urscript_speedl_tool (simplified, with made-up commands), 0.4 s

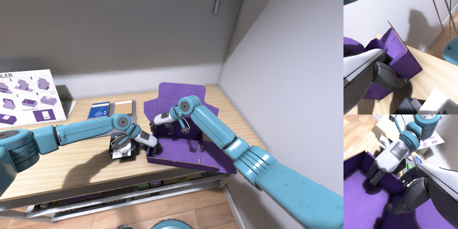R -47 507 376, -4 100 6, -98 -5 19, 65, tips 15 8 125, 21 91 125, 4 84 125. L -103 575 308, 0 100 1, -100 0 9, 6, tips 16 -38 124, 20 -58 126, 4 -59 124. Base. Head 0 46. Camera 1397, 0 72 70, 100 0 0

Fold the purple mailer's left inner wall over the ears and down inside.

right: speedl(in_tool([-0.001, 0.001, -0.004, 0.00, 0.00, 0.00]), a=5)
right: rq_move(123)
right: set_thumb([0.000, 0.000, 0.000])
right: set_index([-0.002, -0.017, -0.006])
right: set_middle([-0.002, 0.006, 0.000])
left: speedl(in_tool([0.000, 0.000, 0.000, 0.00, 0.00, 0.00]), a=5)
left: rq_move(255)
left: set_thumb([-0.002, 0.008, 0.003])
left: set_index([0.001, -0.003, 0.000])
left: set_middle([0.002, -0.001, 0.003])
set_base([0.000, 0.000, 0.000])
set_head([0.00, 0.00])
